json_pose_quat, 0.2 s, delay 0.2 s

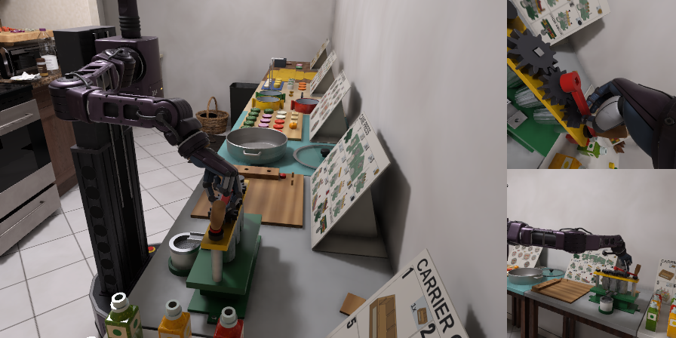R 484 -588 1038, 5 -36 -93, 100 6 3, 11, tips 13 28 103, 21 53 105, 5 51 105, -8 36 47, -19 35 43. Base. Camera 626 -1180 1408, -12 89 -43, 99 14 2
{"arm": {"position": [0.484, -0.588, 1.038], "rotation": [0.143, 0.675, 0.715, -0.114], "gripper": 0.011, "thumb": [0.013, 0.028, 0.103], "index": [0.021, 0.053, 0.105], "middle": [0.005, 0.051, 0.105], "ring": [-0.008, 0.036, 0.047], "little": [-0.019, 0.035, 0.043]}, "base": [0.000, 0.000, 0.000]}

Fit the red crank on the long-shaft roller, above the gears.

{"arm": {"position": [0.484, -0.589, 1.037], "rotation": [0.142, 0.674, 0.716, -0.114], "gripper": 0.023, "thumb": [0.013, 0.021, 0.104], "index": [0.021, 0.059, 0.105], "middle": [0.005, 0.058, 0.105], "ring": [-0.008, 0.035, 0.049], "little": [-0.018, 0.035, 0.043]}}
